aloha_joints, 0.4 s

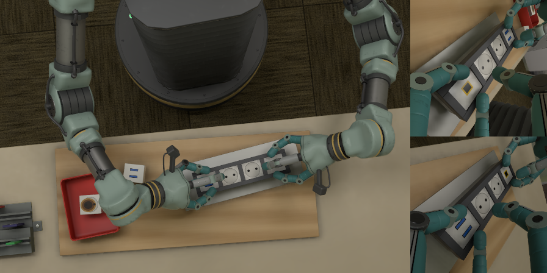R joints 47 20 -27 81 121 -111 40, 545 -45 86, -6 80 -60, 85 36 39, 38, tips 0 -25 145, 24 14 147, -23 15 146. L joints 44 31 -29 89 -120 100 -83, 538 104 82, 6 -80 -60, 3 -60 80, 36, tips 0 28 146, 24 -8 145, -24 -7 145. Torso joints 317. Base. Camera 556 -69 1354, -9 2 -100, 19 98 1
[0.763, 0.537, -0.507, 1.556, -2.100, 1.738, -1.450, 0.25, 0.000, 0.028, 0.146, 0.024, -0.008, 0.145, -0.024, -0.007, 0.145, 0.829, 0.342, -0.474, 1.419, 2.121, -1.934, 0.694, 0.27, 0.000, -0.025, 0.145, 0.024, 0.014, 0.147, -0.023, 0.015, 0.146, 0.317, 0.000, 0.000, 0.000]

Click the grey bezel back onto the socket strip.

[0.784, 0.534, -0.505, 1.570, -2.109, 1.764, -1.425, 0.32, 0.000, 0.028, 0.146, 0.027, -0.017, 0.148, -0.027, -0.017, 0.148, 0.850, 0.350, -0.487, 1.435, 2.131, -1.938, 0.722, 0.30, 0.000, -0.031, 0.148, 0.024, 0.014, 0.147, -0.026, 0.012, 0.147, 0.316, 0.000, 0.000, 0.000]
